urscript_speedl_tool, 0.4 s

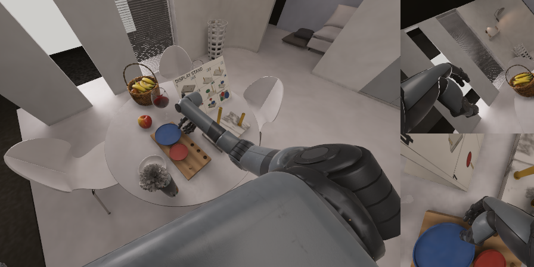R -109 652 492, -70 67 -26, 62 74 24, 23, tips 17 27 123, 25 67 124, 6 67 124, -14 67 121. L -561 211 294, -17 79 59, 14 61 -78, 60, tips 17 -9 124, 27 -85 125, 6 -85 125, -16 -85 121. Base. Head -24 55. Camera 1448, 0 82 57, 100 0 0

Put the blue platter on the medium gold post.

speedl(in_tool([0.000, -0.029, 0.053, 0.03, 0.00, 0.00]), a=5) # right
rq_move(192) # right
set_thumb([0.000, 0.000, 0.000]) # right
set_index([0.000, 0.000, 0.000]) # right
set_middle([0.000, 0.000, 0.000]) # right
set_ring([0.000, 0.000, 0.000]) # right
speedl(in_tool([0.000, 0.000, 0.000, 0.00, 0.00, 0.00]), a=5) # left
rq_move(95) # left
set_thumb([0.000, 0.000, 0.000]) # left
set_index([0.000, 0.000, 0.000]) # left
set_middle([0.000, 0.000, 0.000]) # left
set_ring([0.000, 0.000, 0.000]) # left
set_base([0.000, 0.000, 0.000])
set_head([0.00, 0.00])
